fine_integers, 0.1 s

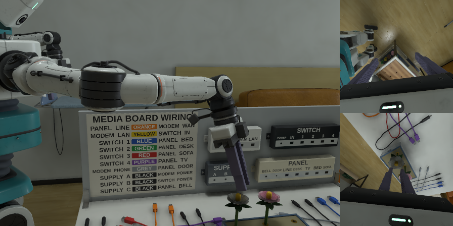R 362 -723 195, 6 -32 -95, 98 21 -1, 26. L 380 205 314, 5 -14 -99, 95 30 0, 128. Base. Camera -272 -1004 538, 74 63 -23, 65 -76 2
36223,-72272,19465,17983,22405,-3138,2632,38025,20545,31400,17815,24324,-1326,12800,0,0,0

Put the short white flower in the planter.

38164,-74012,20168,18014,22387,-2887,2632,38057,20538,31386,17817,24326,-1328,12800,1,-1,1
